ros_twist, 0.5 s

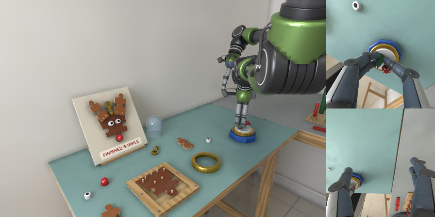R 616 -222 164, 0 0 -100, 26 -97 0, 126, tips 0 -75 146, 12 74 147, -12 74 147. L 428 -83 71, -5 9 -99, 57 -81 -11, 9, tips 0 14 145, 12 -11 146, -12 -13 146. Base. Camera -72 564 439, 81 -46 -36, -51 -86 -4

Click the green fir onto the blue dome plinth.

right_twist: {linear: {x: 0.000, y: 0.000, z: 0.000}, angular: {x: 0.00, y: 0.00, z: 0.00}}
right_gripper: {position: 0.126}
right_thumb: {thumb_x: 0.000, thumb_y: 0.000, thumb_z: 0.000}
right_index: {index_x: 0.000, index_y: 0.000, index_z: 0.000}
right_middle: {middle_x: 0.000, middle_y: 0.000, middle_z: 0.000}
left_twist: {linear: {x: 0.027, y: 0.031, z: 0.061}, angular: {x: -0.03, y: -0.02, z: 0.03}}
left_gripper: {position: 0.033}
left_thumb: {thumb_x: 0.000, thumb_y: 0.036, thumb_z: 0.003}
left_index: {index_x: 0.000, index_y: -0.039, index_z: 0.003}
left_middle: {middle_x: 0.000, middle_y: -0.039, middle_z: 0.002}
cmd_vel: {linear: {x: 0.000, y: 0.000}, angular: {z: 0.000}}
